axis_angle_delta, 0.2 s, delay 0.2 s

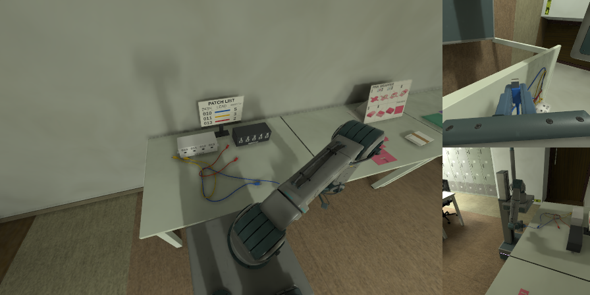R 201 -290 57, 18 82 -54, -17 56 81, 12. Base. Camera -4 128 813, 63 -19 -76, -29 -96 0

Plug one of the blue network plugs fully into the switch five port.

position: 5.8 -2.3 1.9; rotation: -0.55 -0.23 0.81 41.1; gripper: 0.0
base: 0.0 0.0 0.0
